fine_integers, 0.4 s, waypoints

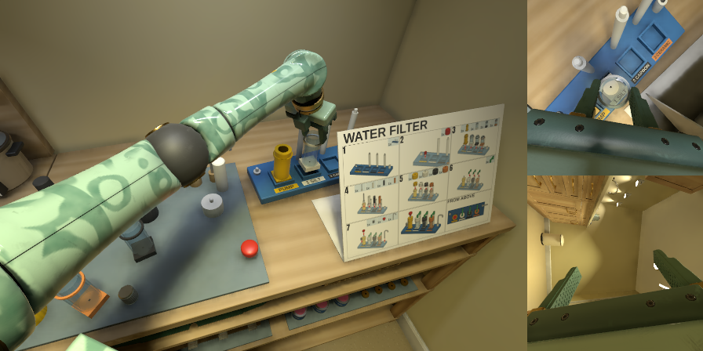R -191 -203 744, -79 54 29, 0 -47 88, 110. L 689 82 1025, 37 -16 -92, -36 -93 2, 44. Base. Camera 127 27 1425, 67 23 -71, 33 -94 0
-19060,-20335,74431,10406,-12704,-21270,11000,68871,8183,102504,29410,-5385,6124,4356,0,0,0

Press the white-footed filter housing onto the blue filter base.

-19073,-20331,74431,10408,-12705,-21269,11000,68812,8182,100964,29410,-5381,6131,3212,-5,-1,0
